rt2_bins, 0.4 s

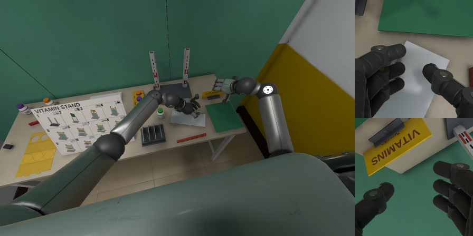R 630 -404 207, 70 0 -72, 34 88 33, 46, tips 0 -33 145, 23 30 147, 0 30 147, -23 30 147. L 559 -240 122, 10 -68 -73, -99 -5 -9, 20, tips 0 20 145, 23 -18 146, 0 -18 146, -23 -18 146. Base. Camera 123 -19 785, 52 -12 -84, -23 -97 0

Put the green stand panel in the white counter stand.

0 132 127 117 170 131 87 162 128 128 128 128 128 128 128 128 128 128 128 128 128 128 128 128 128 128 215 128 128 128 128 128 128 128 128 128 128 128 128 128 128 128
